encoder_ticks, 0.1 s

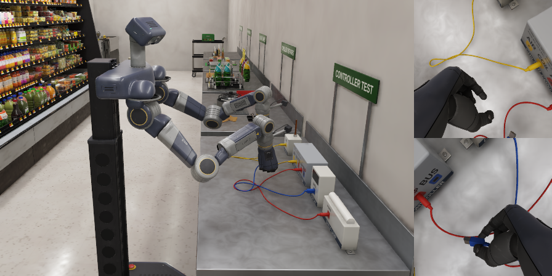R joints 13 54 -42 72 43 -96 112, 582 -35 73, 1 77 -63, 26 -61 -74, 1, tips 16 36 124, 16 59 126, 7 45 62, -10 43 56, -22 42 51. L joints 7 67 -41 64 36 -115 129, 593 86 126, 13 -54 -83, 8 -83 55, 11, tips 15 -28 125, 15 -65 126, 7 -44 74, -10 -41 66, -21 -39 60. Torso joints 569. Base. Camera 306 -1646 706, 1 95 -30, 100 0 1
2196,2658,1568,2863,2539,953,3318,1,16,36,124,16,59,126,7,45,62,-10,43,56,-22,42,51,2132,2806,1578,2773,2462,734,3517,11,15,-28,125,15,-65,126,7,-44,74,-10,-41,66,-21,-39,60,569,0,0,2048

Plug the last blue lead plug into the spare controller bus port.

2203,2624,1612,2870,2554,962,3426,0,17,45,121,17,51,123,7,45,62,-10,42,56,-21,41,51,2132,2806,1577,2773,2462,735,3517,12,15,-28,125,15,-65,126,6,-44,74,-10,-41,67,-21,-39,60,569,0,0,2048
